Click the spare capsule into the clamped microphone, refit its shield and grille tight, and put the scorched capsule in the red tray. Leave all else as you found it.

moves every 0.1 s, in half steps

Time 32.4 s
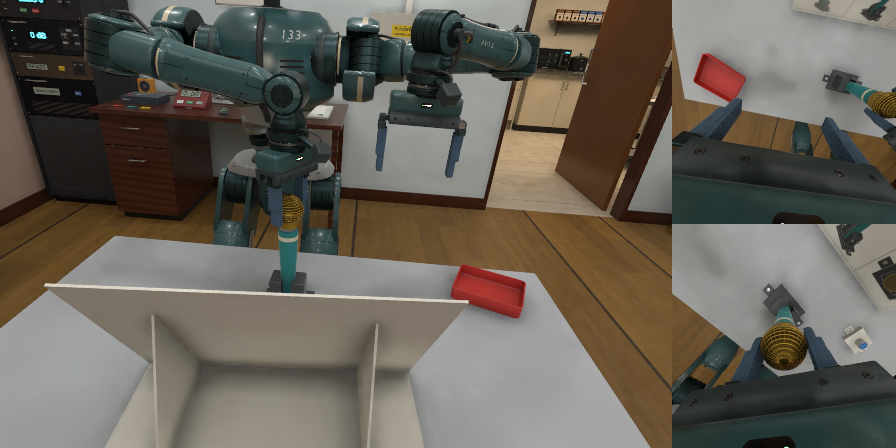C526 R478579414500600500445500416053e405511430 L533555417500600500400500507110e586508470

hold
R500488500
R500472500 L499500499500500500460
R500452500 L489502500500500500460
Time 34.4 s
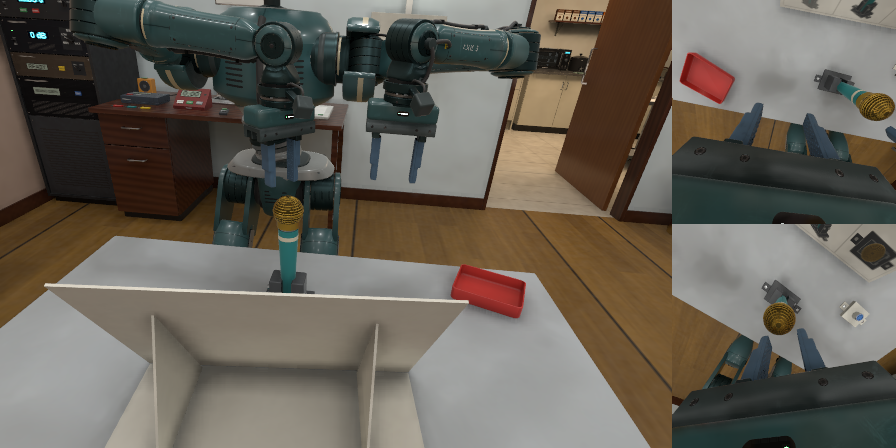C526 R476564415500600500427500432041e401501432 L525559417500600500400500507057e583507464

R517526495500520500539 L525500501
R513516496500520500500 L516500499
R506508497 L507500499
hold
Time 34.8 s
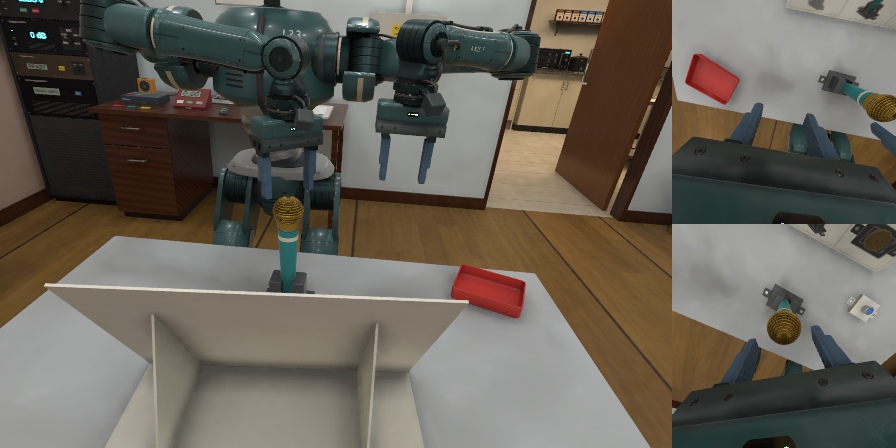C526 R478567414500600500420500440075e405503431 L528559416500600500400500507057e584508466

hold
hold
hold
R500508500500500500493
R500520500
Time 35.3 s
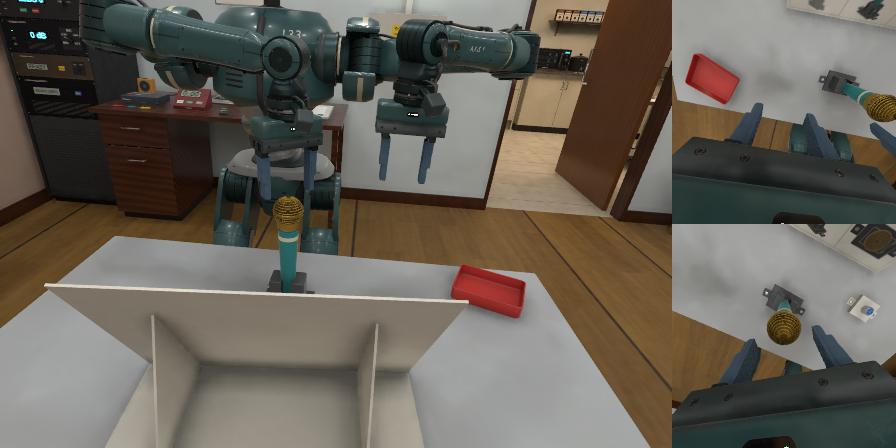C526 R478567414500600500420500440071e405504431 L528559416500600500400500507057e584508466

R500534500
R500544500
R501544501
R500538500
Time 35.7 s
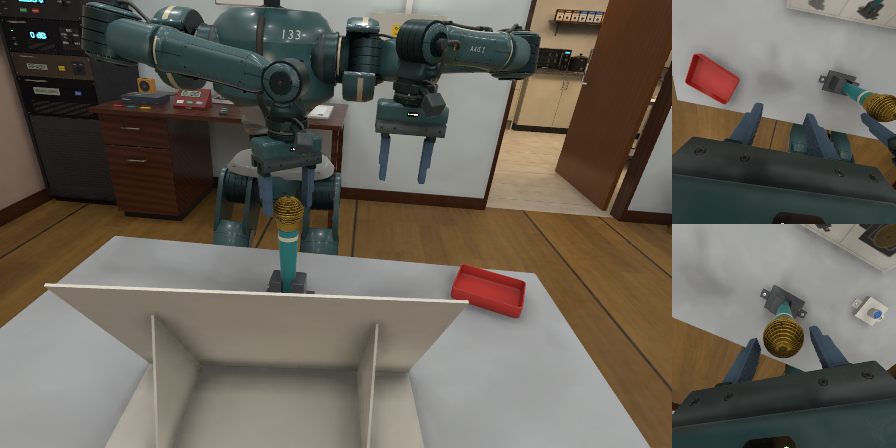C526 R478575414500600500420500440068e405508431 L528559416500600500400500507057e584508466

R501528499
R501518499
R500508500
hold
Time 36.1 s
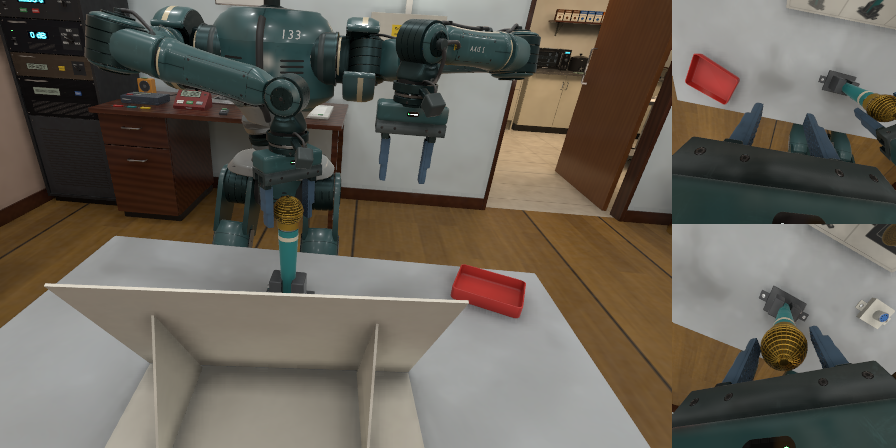C526 R478580414500600500420500440068e406511430 L528559416500600500400500507057e584508466

R500500500499502499460
R500500500500502500460
R500500500500500500460
R500500500500500500460
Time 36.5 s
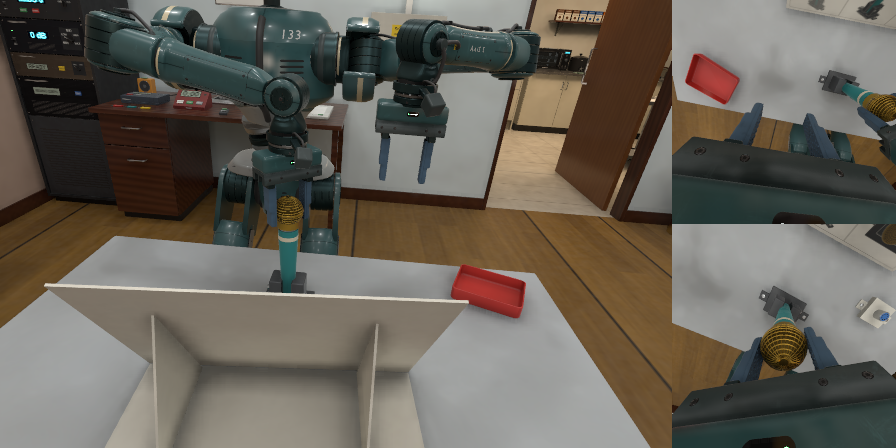C526 R478580414500600500420500441054e406510430 L528559416500600500400500507057e584508466

R500500500500500500490
R500500500500500500490
R500500500500506500490
R500500500500546500500
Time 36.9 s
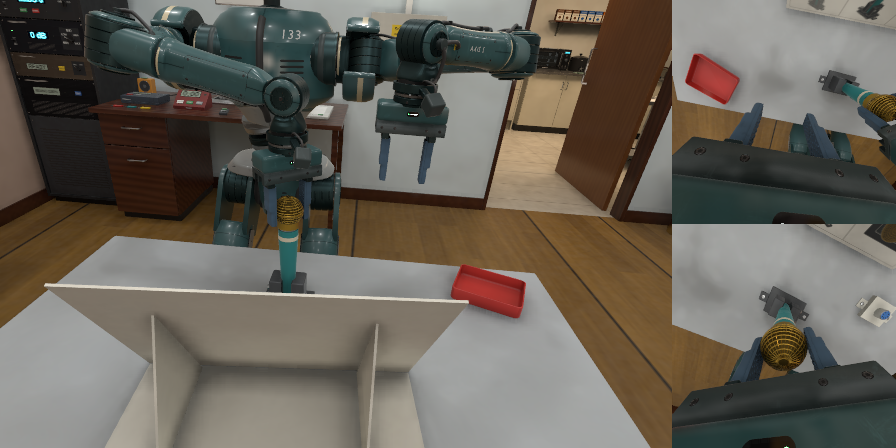C526 R478580414500600500416500447053e406510430 L528559416500600500400500507057e584508466

R500500500500586500500
R500500500500602500500e504486502
R500500500501606499500
R500500500501608499500
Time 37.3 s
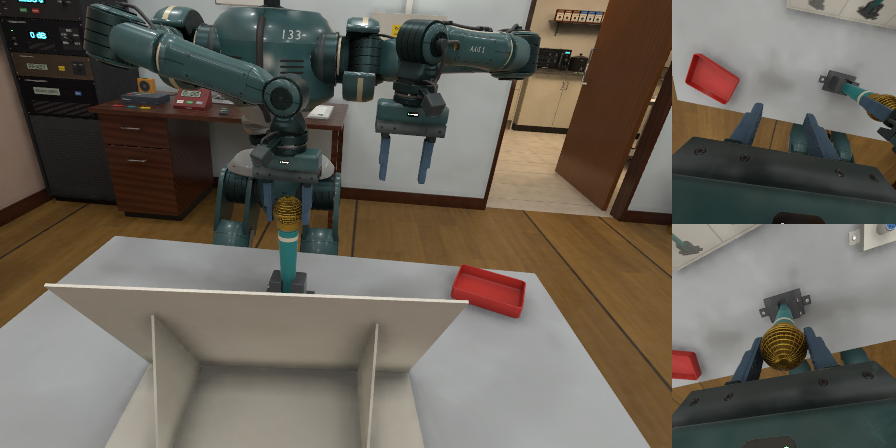C526 R478580414500600500402500522053e406508431 L528559416500600500400500507057e584508466

R500500500501600499500
R500500500500562500500
R500500500500520500500
hold
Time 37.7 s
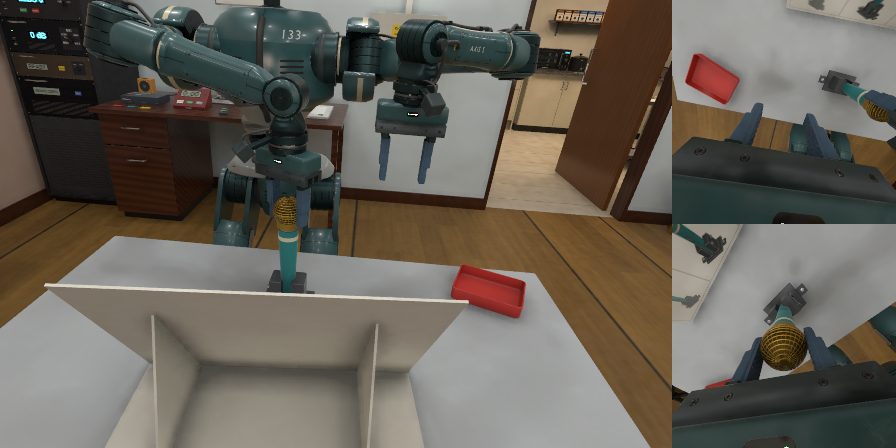C526 R478580414500600500417500557053e406507431 L528559416500600500400500507057e584508466

hold
R500500500500456500500
R500498500500412500500
R500498500500400500500
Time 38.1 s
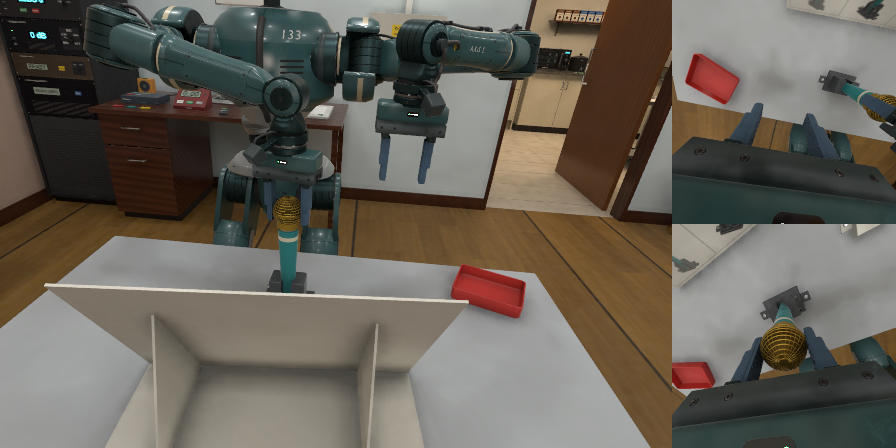C526 R478580414500600500401500517053e406508431 L528559416500600500400500507057e584508466

R500496500500398500500
R500496500499396499500e497498500
R500494500499396499500
R500494500499396499500
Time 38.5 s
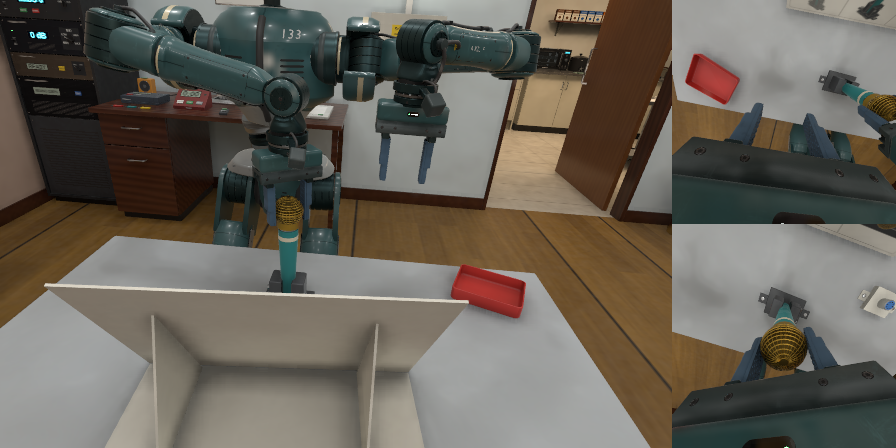C526 R478580414500600500419500442053e406509430 L528559416500600500400500507057e584507466

R500494500499404499500
R499496501500440500500
R500500500
hold
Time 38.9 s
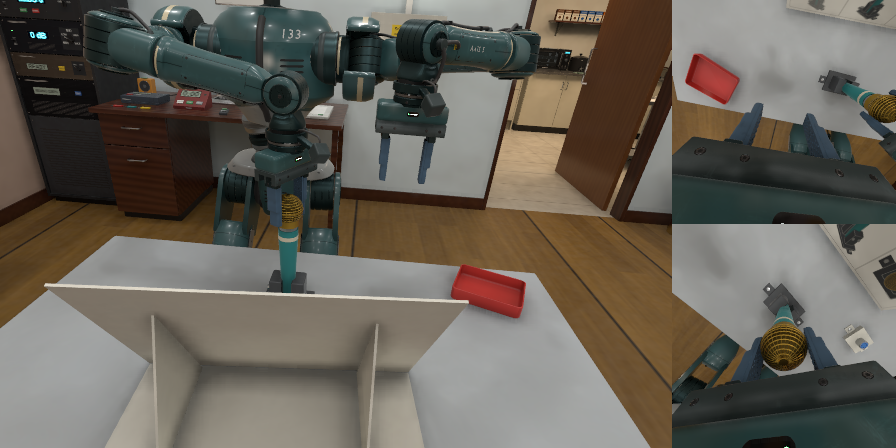C526 R478579414500600500445501417053e405510430 L528559416500600500400500507057e584507466

hold
R499490501
R499474501
R500452500
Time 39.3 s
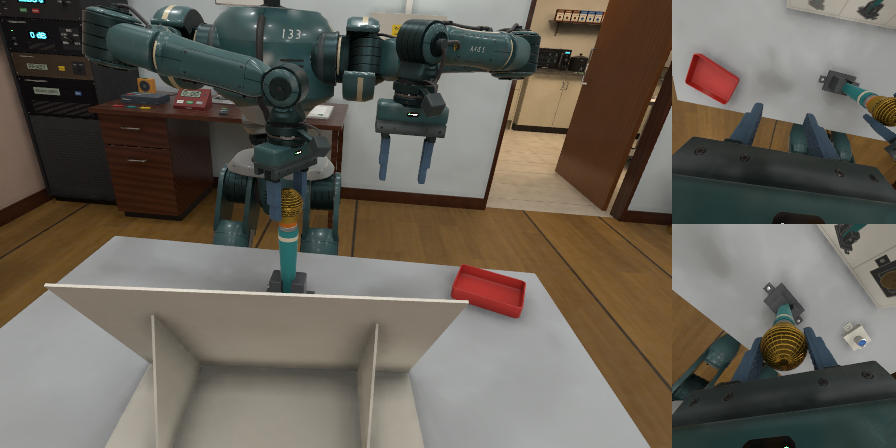C526 R478575414500600501445501417053e405509430 L528559416500600500400500507057e584507466

R499434501 L499500501
R489418503 L492502500
R474408508500502500500 L480504499
R446420515500504500500 L460504499
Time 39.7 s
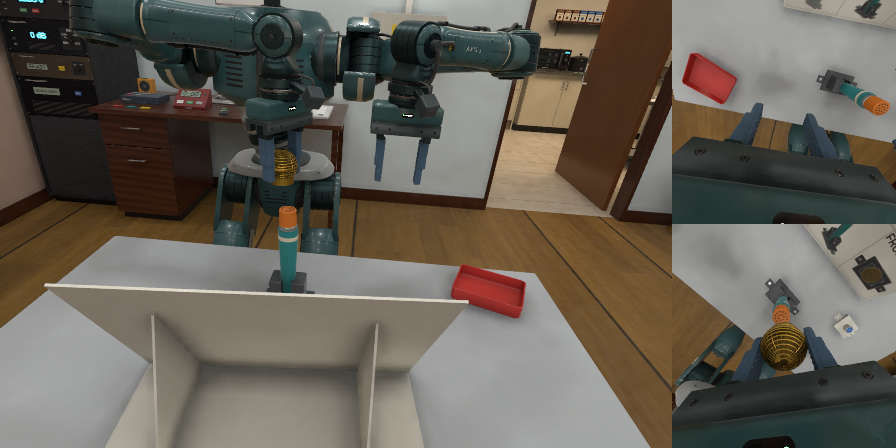C526 R474557416501600500444500417053e401500432 L525559416500600500400500507057e583507465

R420444523500504500500 L443506498
R404472527500504500500 L425510497
R397492528501504501500e399488524 L411514496e452480435
R395500528501504501500e399492533 L405514496e442482431
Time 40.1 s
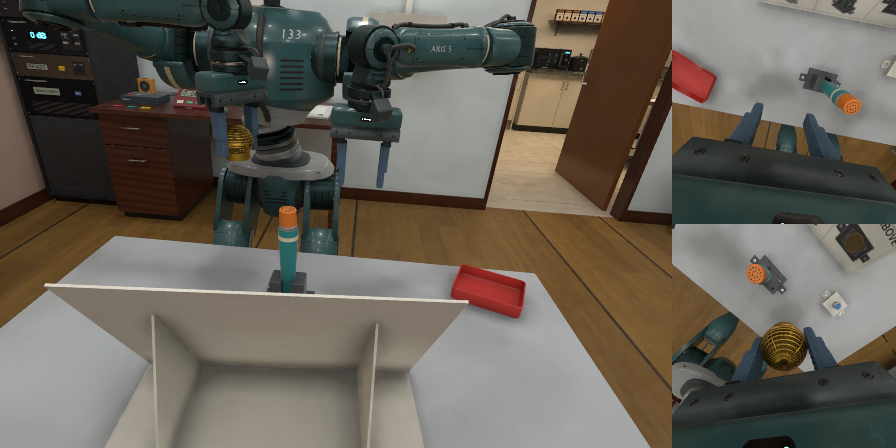C526 R452551421501600500441500419053e381495436 L507562416501600500400501507057e575504453

R393502530501504501500 L404512497e437486433
R394502531501504501500 L407512497e432490437
R394502531501504501500 L412512498501500501500e435494446
R393502530501504501500 L422512496e438496454
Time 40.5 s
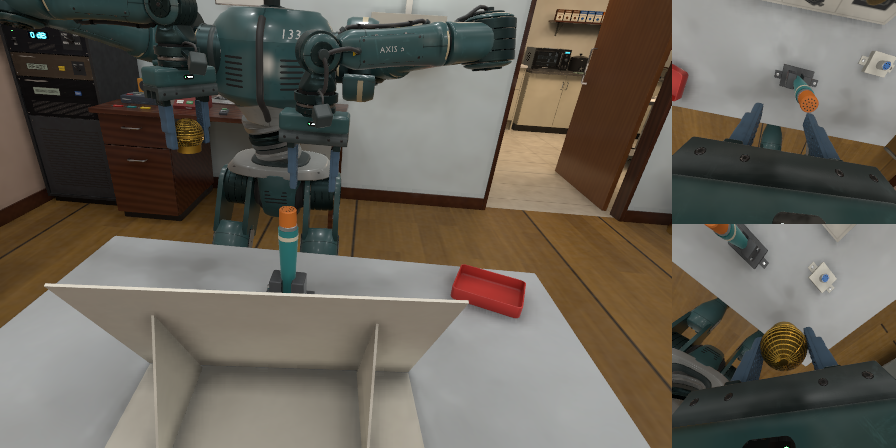C526 R429551428501600500439500421053e358496446 L487564415500600500400500507057e560502439

R393502530501504501500 L435514498
R399502530501504501500 L455520499
R400502528501504501500 L470526498
R413502524500504500500 L487522498
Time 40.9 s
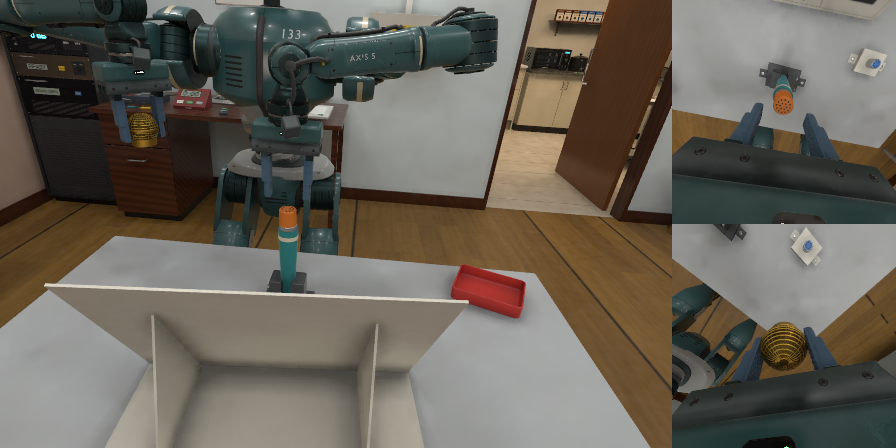C526 R407551435501600500436501423053e339501462 L478569414500600500400500507057e551503432

R423502523 L496516498
R439500520500504503500 L500508500
R452500513e476504547
R466500508501504501500
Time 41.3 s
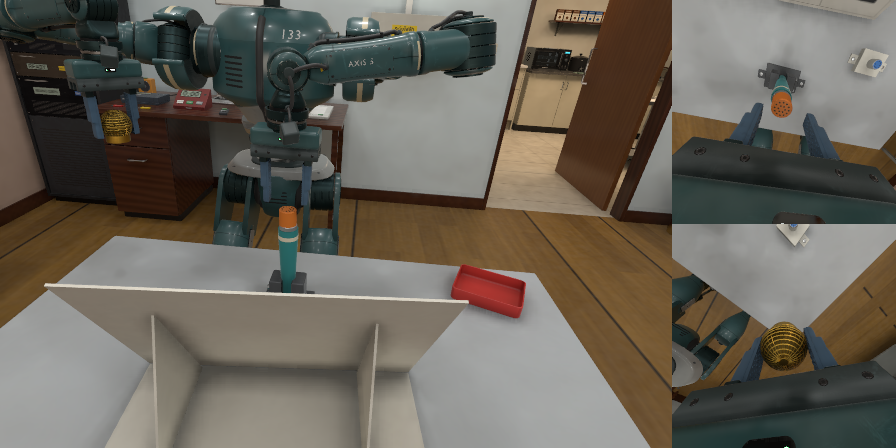C526 R395552438500600500435500424053e330504477 L478571414500600500400500507057e550504432

R480500505500504500500 L500500500
R491500503
R497500500
hold
R500500500
L500502500
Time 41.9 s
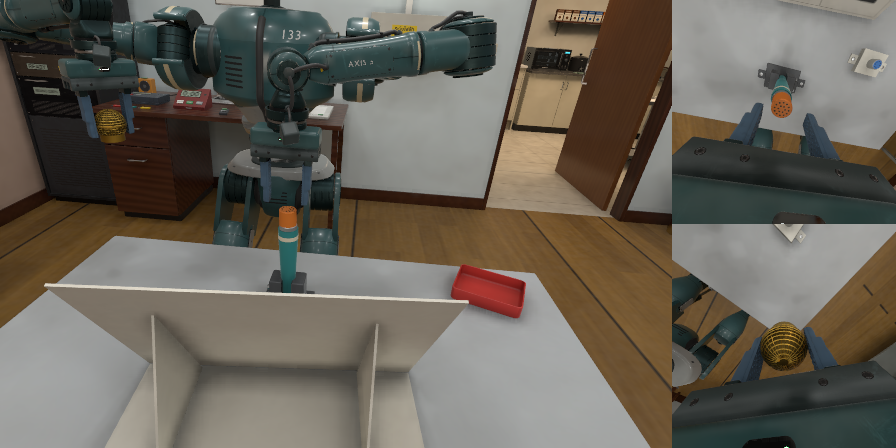C526 R392552439500600500433500425053e329505480 L478571414500600500400500507057e550504432

L503510500
L506518500500500500488
L504528499
L503534500
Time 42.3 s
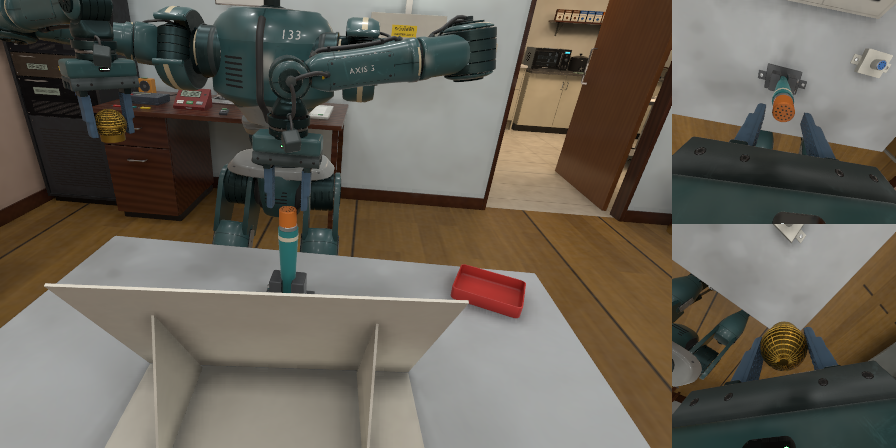C526 R392552439500600500433500425053e329505480 L479575414500600500400500507045e551506432

L500528500
L500518500
L500510500
hold
